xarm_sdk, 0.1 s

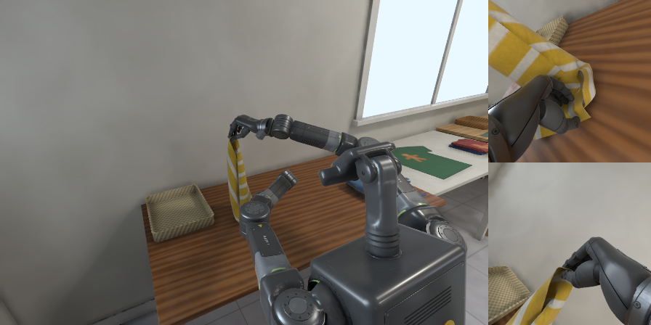R 735 64 383, 61 38 -69, 59 36 72, 0, tips 16 37 125, 21 51 126, 4 49 127, -13 47 121, -28 49 109. L 671 -27 17, 4 4 -100, -68 -73 -6, 33, tips 14 -21 125, 21 -69 126, 4 -70 125, -12 -70 122, -28 -72 109. Base. Camera -160 429 701, 83 -38 -41, -44 -90 -5
right.set_servo_cartesian([734.5, 64.4, 382.6, 133.7, -0.1, 121.8])
right.set_gripper_position(0)
right.move_thumb(16.3, 37.3, 125.1)
right.move_index(21.2, 50.8, 125.8)
right.move_middle(4.1, 49.5, 126.5)
right.move_ring(-12.6, 47.0, 121.2)
right.move_little(-27.9, 48.8, 109.4)
left.set_servo_cartesian([670.8, -26.6, 17.0, -176.6, -0.2, -43.1])
left.set_gripper_position(293)
left.move_thumb(14.5, -21.4, 124.5)
left.move_index(20.8, -68.9, 125.7)
left.move_middle(4.5, -70.1, 125.2)
left.move_ring(-12.4, -70.3, 121.5)
left.move_little(-27.8, -72.2, 109.2)
base.move(0.0, 0.0, 0.0)

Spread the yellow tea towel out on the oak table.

right.set_servo_cartesian([734.6, 64.5, 382.9, 133.7, -0.1, 121.8])
right.move_thumb(21.8, 82.2, 98.2)
right.move_index(18.1, 24.6, 111.6)
right.move_middle(5.5, 34.9, 118.0)
left.set_servo_cartesian([672.7, -24.2, 13.7, -175.6, 0.0, -43.1])
left.set_gripper_position(208)
left.move_thumb(15.5, -25.9, 124.6)
left.move_index(20.8, -62.9, 125.7)
left.move_middle(4.5, -65.0, 125.2)
left.move_ring(-12.4, -65.3, 121.5)
left.move_little(-27.8, -67.2, 109.2)
base.move(0.0, -0.1, 0.0)
